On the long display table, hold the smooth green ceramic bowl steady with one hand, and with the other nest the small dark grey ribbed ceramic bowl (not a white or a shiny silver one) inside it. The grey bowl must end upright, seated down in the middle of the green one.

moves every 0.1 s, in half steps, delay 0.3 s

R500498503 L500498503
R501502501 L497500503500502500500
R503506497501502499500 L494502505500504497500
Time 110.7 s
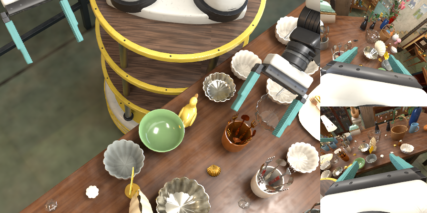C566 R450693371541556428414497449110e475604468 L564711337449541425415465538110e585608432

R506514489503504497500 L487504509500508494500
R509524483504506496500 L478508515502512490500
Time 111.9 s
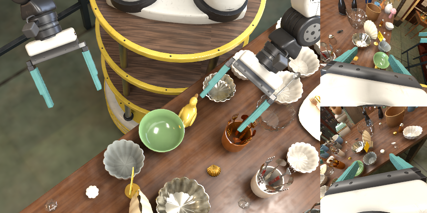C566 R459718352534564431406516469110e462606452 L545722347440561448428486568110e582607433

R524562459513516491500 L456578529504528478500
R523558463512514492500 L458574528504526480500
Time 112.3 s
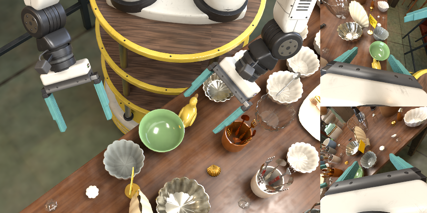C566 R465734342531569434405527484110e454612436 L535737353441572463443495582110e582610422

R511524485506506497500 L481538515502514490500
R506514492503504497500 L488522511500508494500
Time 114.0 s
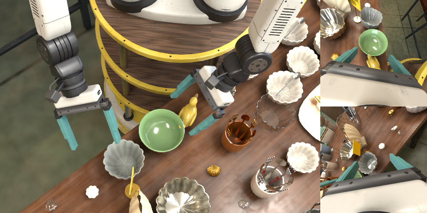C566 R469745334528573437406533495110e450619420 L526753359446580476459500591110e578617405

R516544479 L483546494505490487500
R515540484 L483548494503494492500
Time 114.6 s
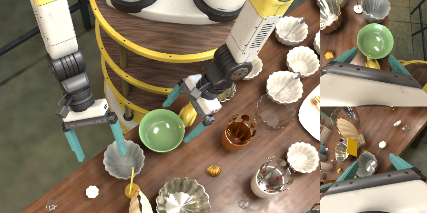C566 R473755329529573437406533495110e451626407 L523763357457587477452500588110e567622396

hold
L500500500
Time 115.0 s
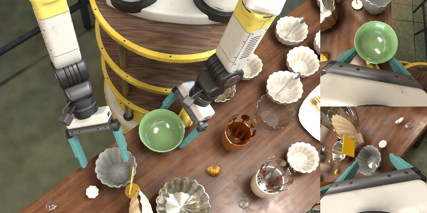C566 R474761326529572437406533495110e451630402 L520770355459588477451500587110e560625390

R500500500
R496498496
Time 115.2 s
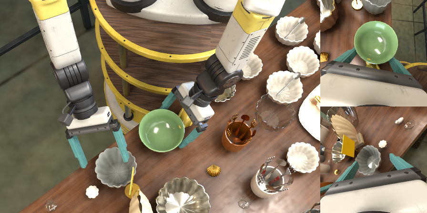C566 R474761326528572437406533495110e451630402 L520771355459588476451500587110e560626390

R491496490
R482496481
R478498476
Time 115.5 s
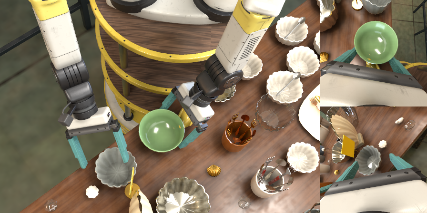C566 R474761326528573437406533495110e451630402 L520771355459588476451500587110e560626390

R482500481
R488502490
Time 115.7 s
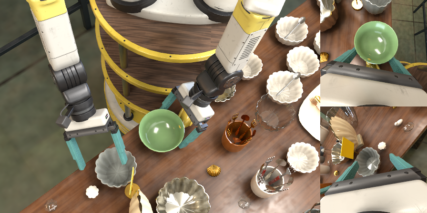C566 R473761324528573437406533495110e451630402 L520771355459588476451500587110e560626390

R496500496
hold
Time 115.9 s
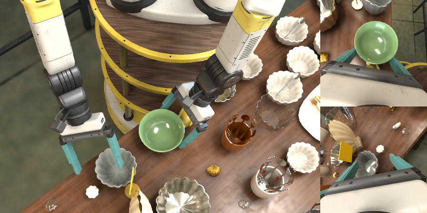C566 R470761322528573437406533495110e449631402 L520771355459588476451500587110e560626390

hold
hold
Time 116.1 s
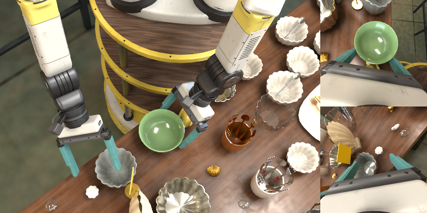C566 R469761321528573437406533495110e447632402 L520771355459588476451500587110e560626390

L500500503500500500497
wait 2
L501498501500500500496
hold
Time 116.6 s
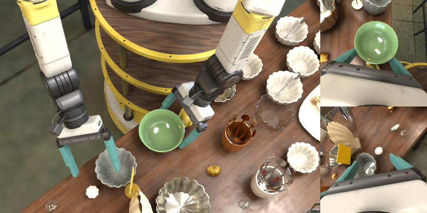C566 R469761320528573437406533495110e447632401 L519771355459588477451500587110e560626390

L500498503500500500497
L500500503
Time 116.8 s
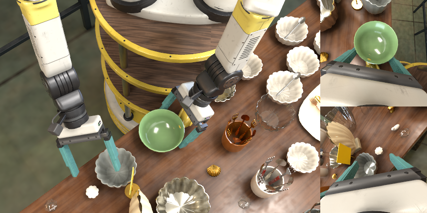C566 R469761320528573437406533495110e447632401 L519771355459588477451500587109e560626390

hold
hold
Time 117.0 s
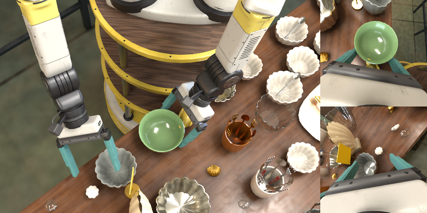C566 R469761320528573437406533495110e447632401 L520771355459588477451500587104e560626390

hold
R501498501500500500460
R501498501500500500460
R500498503500500500460
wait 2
R501500501499500501460
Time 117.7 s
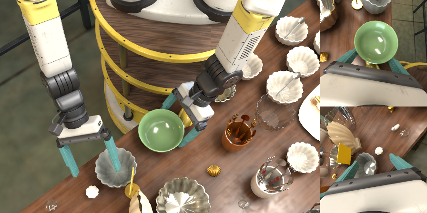C566 R469761320528573437406533495110e447632402 L519771355459588477451500587104e560626390

R501500501499500501460e493504498
R503498503500500500460e492504500
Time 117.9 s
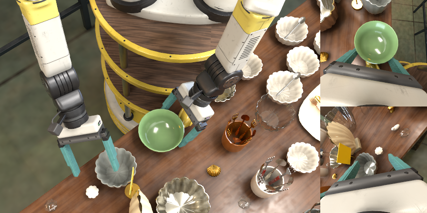C566 R469761320529573437406533495091e447632402 L519771355459588477451500587104e560626390

R500498503500500500469
hold
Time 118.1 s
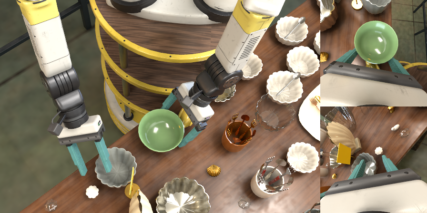C566 R469761320528572437406532495051e447632401 L519771355459588477451500587104e560626390

L501498501499500501497
L501498501499500501496
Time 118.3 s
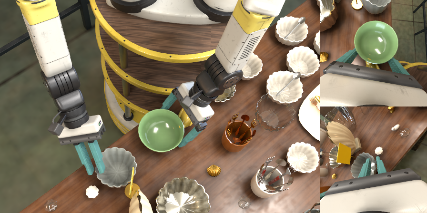C566 R469761320528572437405532495021e447632402 L519771355459588477451500587104e560626390

R499500501500500500500 L501500501500500500509
hold
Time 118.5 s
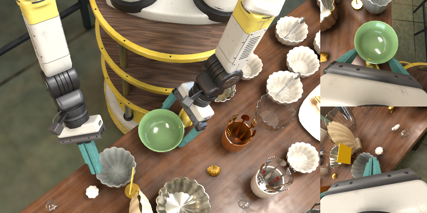C566 R469761320528572437406532495002e447632402 L519771355459588477451500587103e560626390

L499498501500500500497
R501500501
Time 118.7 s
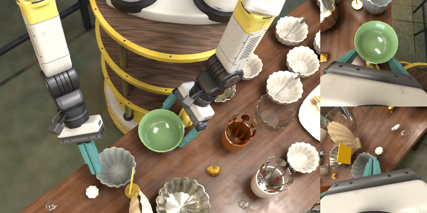C566 R469761320528572437406533495002e446632402 L520771355458588476451500587103e560626390

hold
L501500501500500500509
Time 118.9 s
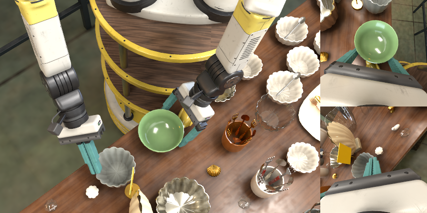C566 R469761320529572437406533495002e446632402 L520771355458588477451500587102e561626390

hold
hold
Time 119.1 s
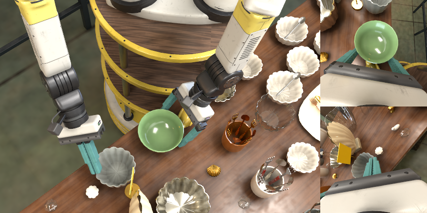C566 R469761320529572437406533495002e446632402 L519771355458588477451500587102e560626390

L501498501500500500497
L501498501500500500509
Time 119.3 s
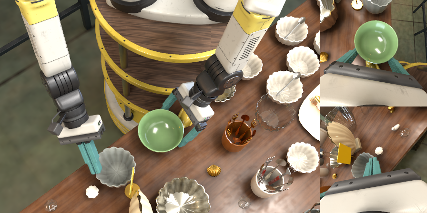C566 R469761320529572437406533495002e446632402 L519771355458588477451500587102e561626390

hold
hold
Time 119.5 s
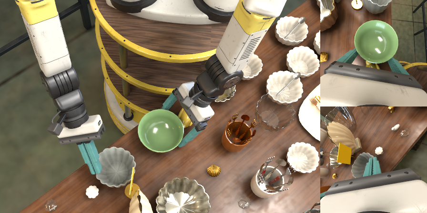C566 R469761320529572437406533495002e446632402 L519771355458588477451500587102e561626390

R496498504
R490496509
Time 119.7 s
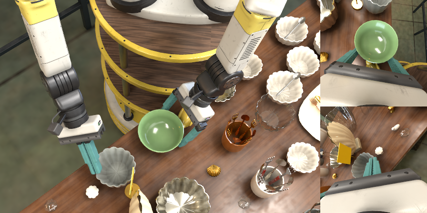C566 R469761320529572437406533495002e446632402 L520771355458588477451500587101e561626390

R482492516
R476484522
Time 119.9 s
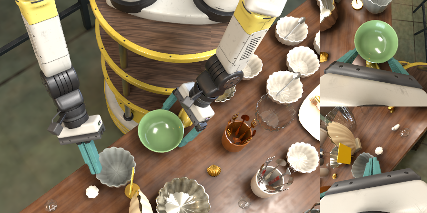C566 R469761320529572437406533495002e446632402 L520771355458588477451500587101e561626390

R479464522
R489444521499498499500
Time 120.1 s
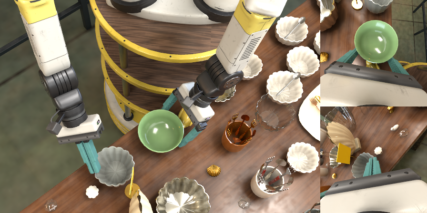C566 R468761321528572437406532495002e446632403 L520771355458588477451500587101e561626390

R506432521500496500500
R526428522500494500500
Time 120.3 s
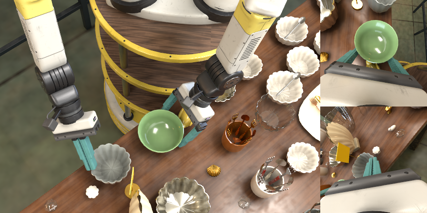C566 R465759323528573437405532495002e444631405 L520771355458588477451500587101e561626390

R554440529499490499500
R575460537499486499500 L500498503499500501509
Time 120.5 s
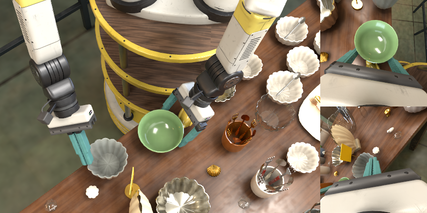C566 R464754326529572437406532494002e444627411 L520771355458588477451500587101e561626390

R589480543501482499500
R594494546501482499500
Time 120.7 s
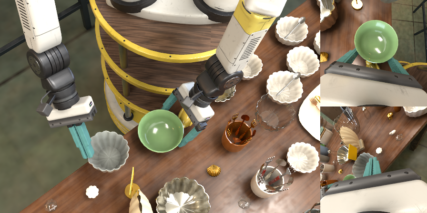C566 R466746328530573438406532492002e446622418 L520771355458588477451500587101e561626390

R593506545499482499500
R586514543499484499500
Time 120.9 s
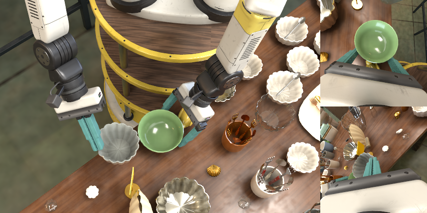C566 R474741332533572439406532487002e449618422 L520771355458588477451500587101e561626390

R568524535501486499500
R547532527501490499500
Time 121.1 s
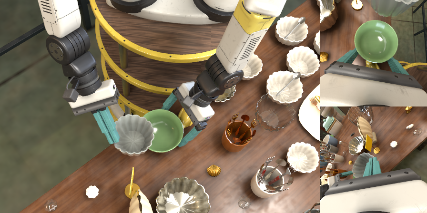C566 R484741336537573442407532481002e452617423 L519771355458588477451500587101e561626390

R525528518 L500500500499500499509
R511518512500498500500
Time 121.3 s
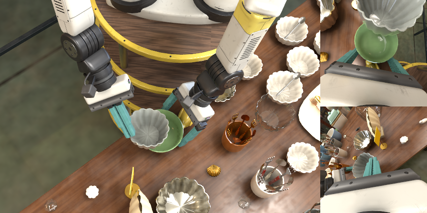C566 R494742341541572444409532475002e455616421 L519771355458588477451500587101e561626390

R505506506500498500500
L500498503500500500509
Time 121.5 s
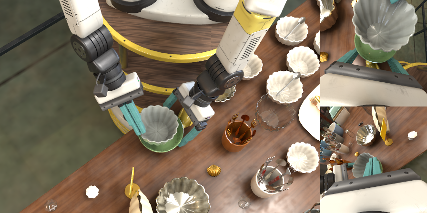C566 R499746343543572446410533472002e457618417 L519771355458588477451500587101e561626390

hold
hold
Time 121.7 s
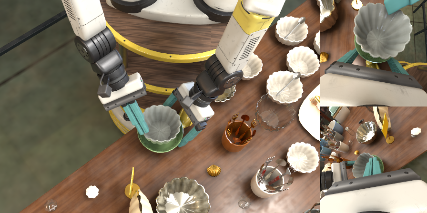C566 R500748344543572446410533471002e457619415 L519771355458588477451500587100e560626390

R501506501
R503516503497500500500
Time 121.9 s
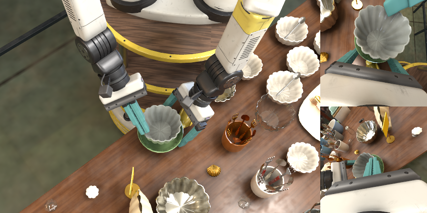C566 R501748345544573447410532471002e457619415 L519771355459588477451500587100e560626390

R506526503496500501500
R506534503496500504500
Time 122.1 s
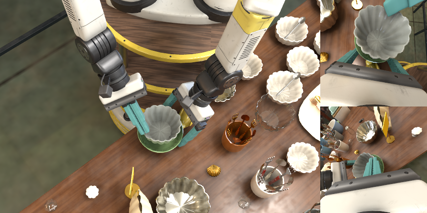C566 R501748345543573447410532471002e457619415 L519771355459588477451500587100e560626390

R503532503
R503524503500500503500
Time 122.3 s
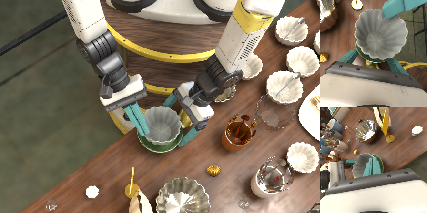C566 R501751345543572446410532470002e458620413 L519771355459588477451500587100e560626390

R501514501
R503508503
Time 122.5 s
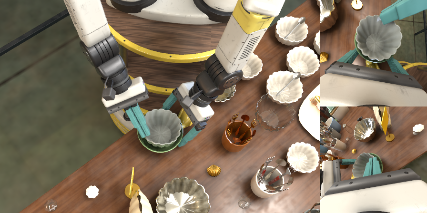C566 R501755345542572445409530470002e459622408 L519771355459588477451500587100e560626390

R500502503
L501498501500500500509
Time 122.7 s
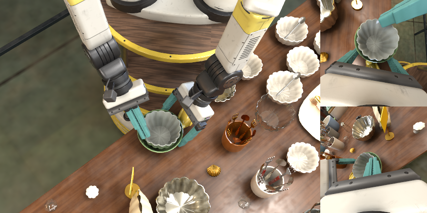C566 R502758345541573445409529470002e460624405 L519771355459588477451500587100e560626390

hold
hold
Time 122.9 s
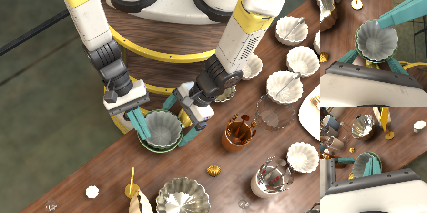C566 R502758345541572445409529470002e461624404 L519771355459588477451500587100e560626390

hold
hold
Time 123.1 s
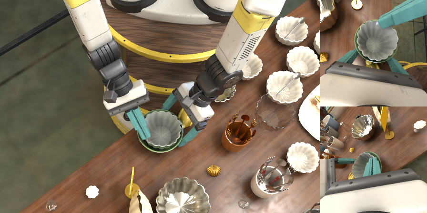C566 R502758345541572445409529470002e460625404 L519771355459588477451500587099e560626390

hold
R501500501499500501511
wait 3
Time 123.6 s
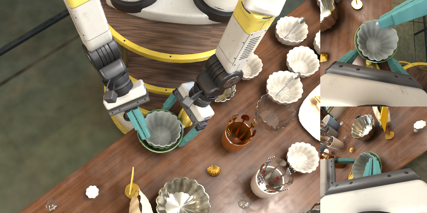C566 R502758345541572445409529470002e461625404 L520771355459588477451500587099e561626390

hold
hold
